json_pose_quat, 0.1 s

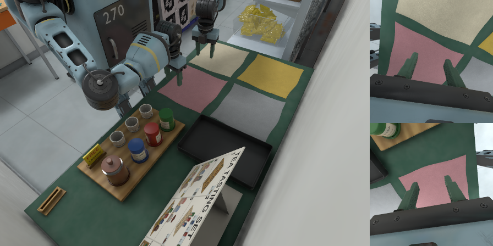R 297 -1 130, 0 0 -100, -100 9 0, 55. L 298 232 124, 1 0 -100, 97 23 1, 56. Base. Camera 777 -524 729, -40 48 -78, 80 60 -4
{"right": {"position": [0.297, -0.001, 0.130], "rotation": [0.002, -0.674, 0.739, 0.000], "gripper": 0.055}, "left": {"position": [0.298, 0.232, 0.124], "rotation": [0.001, 0.622, 0.783, 0.003], "gripper": 0.056}, "base": [0.000, 0.000, 0.000]}

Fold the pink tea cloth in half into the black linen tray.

{"right": {"position": [0.297, 0.011, 0.121], "rotation": [0.003, -0.703, 0.711, 0.000], "gripper": 0.056}, "left": {"position": [0.297, 0.231, 0.115], "rotation": [0.001, 0.668, 0.744, 0.003]}}
